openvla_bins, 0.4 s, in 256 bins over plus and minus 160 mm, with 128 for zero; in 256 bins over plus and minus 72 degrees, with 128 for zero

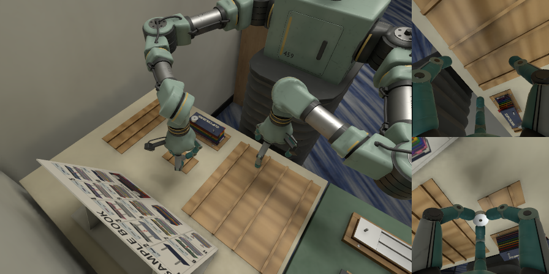R -77 74 752, -2 64 77, 10 -76 64, 22, tips 0 -19 131, 17 10 132, -17 9 132. L 201 45 750, -1 63 77, -62 61 -50, 110, tips 0 63 147, 55 -31 147, -55 -32 147. Base. Camera 708, 1 -64 -77

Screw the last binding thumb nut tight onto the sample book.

166 87 154 128 111 107 12 128 128 128 126 127 127 129 127 127 128 128 128 128 128 128 199 128 128 128 128 128 128 128 128 128 128 128 128
